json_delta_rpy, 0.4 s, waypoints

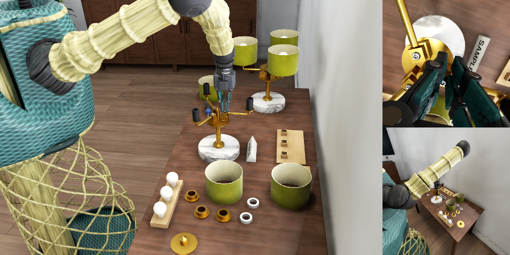R 662 -270 222, 0 0 -100, 78 -62 0, 9. Base. Camera 0 -1370 937, 35 77 -53, 89 -46 -7

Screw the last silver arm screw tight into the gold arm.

{"arm": {"position": {"x": 5.5, "y": -5.6, "z": -1.3}, "rotation": {"roll": 0.0, "pitch": 0.1, "yaw": -21.6}, "grip": 0.00}, "base": {"forward": 0.3, "left": 0.0, "turn_left": 0.0}}
